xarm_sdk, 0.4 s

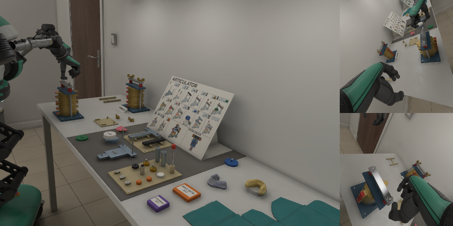R 453 -1 218, 0 0 -100, 59 80 0, 19, tips 17 23 107, 17 70 108, 6 44 74, -10 40 66, -21 39 59. L 369 350 263, 0 -1 -100, -86 51 0, 36, tips 15 -21 124, 24 -72 125, 7 -73 125, -10 -40 66, -21 -39 59. Base. Camera 650 -1449 513, 22 93 -31, 98 -21 6
right.set_servo_cartesian([453.3, -0.8, 217.9, 180.0, 0.0, 143.6])
right.set_gripper_position(169)
right.move_thumb(16.7, 23.1, 106.5)
right.move_index(16.8, 70.4, 107.9)
right.move_middle(6.4, 43.9, 74.2)
right.move_ring(-10.2, 40.2, 65.7)
right.move_little(-21.2, 39.3, 59.4)
left.set_servo_cartesian([369.0, 349.9, 263.1, -179.8, -0.6, -120.9])
left.set_gripper_position(320)
left.move_thumb(14.7, -21.0, 124.2)
left.move_index(23.9, -71.7, 125.1)
left.move_middle(6.8, -72.7, 125.2)
left.move_ring(-10.2, -40.0, 65.7)
left.move_little(-21.3, -38.7, 59.1)
base.move(0.0, 0.0, 0.0)

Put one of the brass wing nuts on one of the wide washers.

right.set_servo_cartesian([453.4, -0.8, 221.2, 180.0, 0.0, 143.5])
right.set_gripper_position(173)
right.move_thumb(16.7, 23.0, 106.5)
right.move_index(16.6, 70.9, 108.9)
right.move_middle(6.4, 43.9, 74.3)
right.move_ring(-10.3, 40.3, 65.5)
right.move_little(-21.6, 39.5, 59.0)
left.set_servo_cartesian([368.9, 349.8, 263.3, -179.8, -0.6, -120.9])
left.set_gripper_position(323)
left.move_thumb(14.8, -20.7, 124.3)
left.move_index(23.9, -71.8, 125.0)
left.move_middle(6.8, -72.8, 125.2)
left.move_ring(-10.2, -39.9, 65.2)
left.move_little(-21.3, -38.5, 58.9)
